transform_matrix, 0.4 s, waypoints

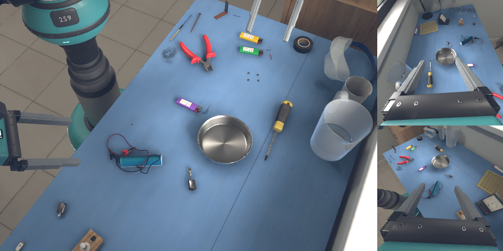R 473 -23 290, -10 76 -64, 99 3 -12, 77. L 308 462 285, 63 -50 -60, -66 -75 -7, 79. Camera 844 114 885, -49 14 -86, 28 96 -1
right matrix: 0.070 0.992 -0.104 0.473 0.651 0.033 0.758 -0.023 0.755 -0.121 -0.644 0.290; gripper: 0.077
left matrix: 0.408 -0.663 0.627 0.308 -0.439 -0.745 -0.502 0.462 0.801 -0.070 -0.595 0.285; gripper: 0.079

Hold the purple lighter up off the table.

right matrix: 0.238 0.961 0.142 0.396 0.635 -0.265 0.726 0.072 0.735 -0.083 -0.673 0.225; gripper: 0.048
left matrix: 0.199 -0.722 0.663 0.278 -0.714 -0.570 -0.406 0.443 0.671 -0.392 -0.629 0.241; gripper: 0.030
